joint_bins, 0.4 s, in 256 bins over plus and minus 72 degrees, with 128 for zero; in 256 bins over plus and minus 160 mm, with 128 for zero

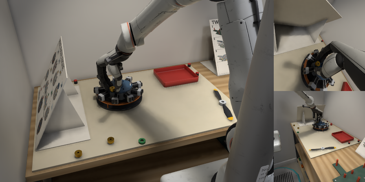R joints -17 19 108 7 18 -30, 659 214 101, 5 -9 -99, 86 50 0, 31, tips 20 40 176, 34 92 178, 8 93 178, -14 58 90, -31 56 81. Torso joints 508. Base. Camera -247 370 628, 82 -24 -52, -29 -96 -2

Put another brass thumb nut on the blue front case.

128 128 128 128 128 128 59 128 127 128 128 129 128 128 128 128 128 127 131 129 127 130 128 128 128 128
